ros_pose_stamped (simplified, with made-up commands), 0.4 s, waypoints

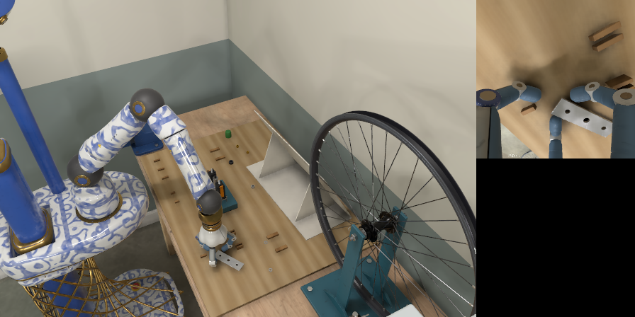R 360 -313 12, -1 0 -100, 52 -85 0, 44, tips 0 -30 132, 26 15 133, -26 15 133. Base. Camera 127 -1099 1140, 29 69 -66, 90 -42 -4
pose: {position: {x: 0.3600, y: -0.3132, z: 0.0119}, orientation: {x: 0.963, y: 0.270, z: -0.003, w: 0.000}}
gripper: {position: 0.0440}
thumb: {thumb_x: 0.0000, thumb_y: -0.0299, thumb_z: 0.1325}
index: {index_x: 0.0262, index_y: 0.0149, index_z: 0.1325}
middle: {middle_x: -0.0259, middle_y: 0.0151, middle_z: 0.1326}
base: {forward: 0.0000, left: 0.0000, turn_left: 0.000}

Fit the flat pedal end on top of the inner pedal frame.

pose: {position: {x: 0.3599, y: -0.3132, z: 0.0115}, orientation: {x: 0.963, y: 0.270, z: -0.003, w: 0.000}}
gripper: {position: 0.0303}
thumb: {thumb_x: 0.0000, thumb_y: -0.0224, thumb_z: 0.1325}
index: {index_x: 0.0197, index_y: 0.0117, index_z: 0.1324}
middle: {middle_x: -0.0194, middle_y: 0.0113, middle_z: 0.1326}
base: {forward: 0.0000, left: 0.0001, turn_left: 0.000}
